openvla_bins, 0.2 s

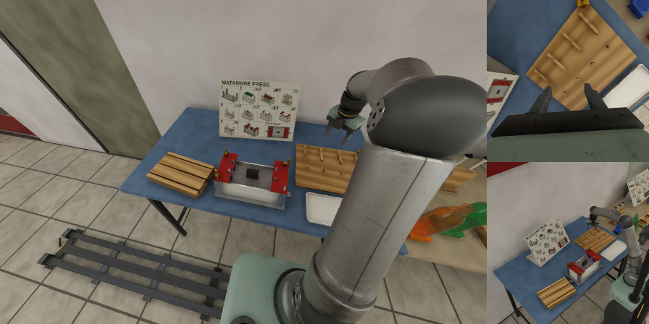R 377 -101 663, 12 57 81, 56 64 -53, 64. Base. Head 12 50. Camera 1449, 0 -65 -76

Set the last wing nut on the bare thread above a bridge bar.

163 119 135 131 127 123 148 128 128 128 128 128
